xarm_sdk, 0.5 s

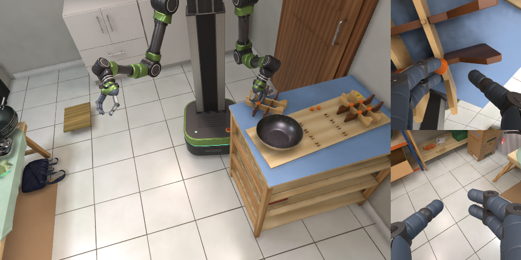R 646 -526 266, 79 -20 -58, -25 -97 0, 32, tips 0 -25 146, 12 24 147, -12 24 147. L 446 268 77, 3 -4 -100, 62 -78 5, 35, tips 0 25 145, 12 -28 150, -12 -27 150. Base. Camera 1598 -8 1206, -65 -6 -76, 1 100 -8
right.set_servo_cartesian([645.7, -525.8, 265.8, -179.9, -54.9, -14.4])
right.set_gripper_position(215)
right.move_thumb(0.0, -25.2, 145.7)
right.move_index(11.5, 23.7, 146.7)
right.move_middle(-11.5, 23.8, 146.9)
left.set_servo_cartesian([445.6, 268.1, 77.0, 177.2, 0.0, 38.4])
left.set_gripper_position(238)
left.move_thumb(0.0, 24.9, 145.2)
left.move_index(11.5, -27.6, 149.9)
left.move_middle(-11.5, -27.5, 150.2)
base.move(0.0, 0.0, 0.0)

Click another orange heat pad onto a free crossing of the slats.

right.set_servo_cartesian([644.8, -525.7, 267.1, -179.9, -54.9, -14.3])
right.set_gripper_position(216)
right.move_thumb(0.0, -24.7, 146.2)
right.move_index(11.5, 24.1, 147.0)
right.move_middle(-11.5, 24.1, 147.0)
left.set_servo_cartesian([455.9, 363.6, 108.2, 178.0, 0.5, 50.3])
left.set_gripper_position(219)
left.move_thumb(0.0, 24.8, 145.2)
left.move_index(11.5, -24.6, 146.4)
left.move_middle(-11.5, -24.7, 146.5)
base.move(-0.1, 0.2, 0.0)
